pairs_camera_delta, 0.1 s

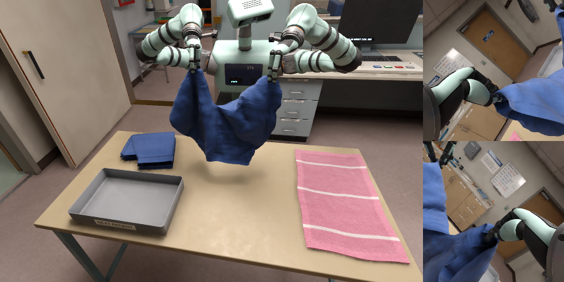R -47 -224 720, 5 97 22, -2 22 -97, 0, tips 8 51 99, 16 28 99, 3 58 106. L 172 -176 643, -17 94 29, 52 -16 84, 0, tips 13 -30 105, 18 -42 106, 3 -43 106. Base. Camera 653, -5 -80 -60

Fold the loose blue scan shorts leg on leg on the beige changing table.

R: position x=+1 y=-10 z=-4 rotation rx=-0.6 ry=+0.9 rz=+0.6 thumb thumb_x=+11 thumb_y=+28 thumb_z=-22 index index_x=-2 index_y=-15 index_z=-12 middle middle_x=+2 middle_y=-17 middle_z=-8 | L: position x=-1 y=-8 z=-7 rotation rx=-0.8 ry=-0.2 rz=+0.8 grip=+1 thumb thumb_x=+7 thumb_y=-45 thumb_z=-31 index index_x=-5 index_y=+30 index_z=-19 middle middle_x=+1 middle_y=+16 middle_z=-10 | base forward=+0 left=+0 turn_left=+0.0
